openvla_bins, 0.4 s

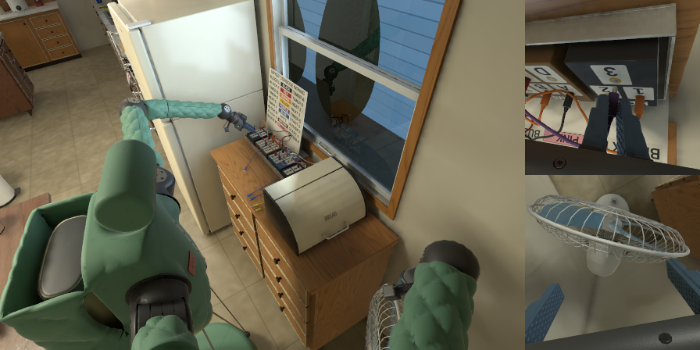R 336 307 674, 9 73 68, -29 -63 72, 110. L -56 -267 1841, 77 42 47, -7 -68 73, 10. Base. Camera 1142, -9 -73 -68

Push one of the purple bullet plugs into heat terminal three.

128 128 128 128 128 128 255 130 134 132 126 129 127 0 128 128 128
